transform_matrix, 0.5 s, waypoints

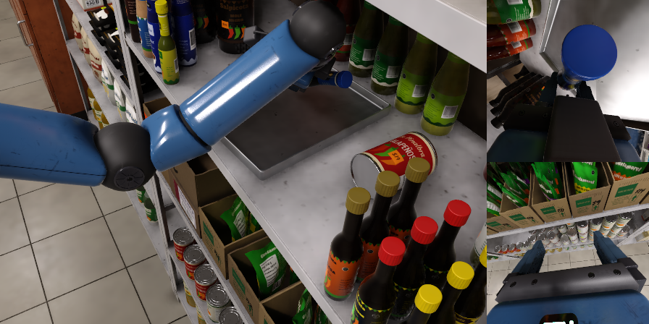R 361 -223 1017, 75 6 -65, 3 -100 -6, 94. L 743 248 1292, 30 59 -74, -71 -38 -59, 38. Camera 308 -354 1775, 34 64 -69, 88 -48 -1
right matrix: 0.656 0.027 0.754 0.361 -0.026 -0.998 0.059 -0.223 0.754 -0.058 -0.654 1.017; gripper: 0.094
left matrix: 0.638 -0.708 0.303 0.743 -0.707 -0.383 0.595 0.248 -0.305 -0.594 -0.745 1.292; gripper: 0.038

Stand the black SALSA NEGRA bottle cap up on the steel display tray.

left matrix: 0.754 -0.482 0.447 0.759 -0.656 -0.588 0.473 0.236 0.035 -0.650 -0.759 1.298; gripper: 0.000
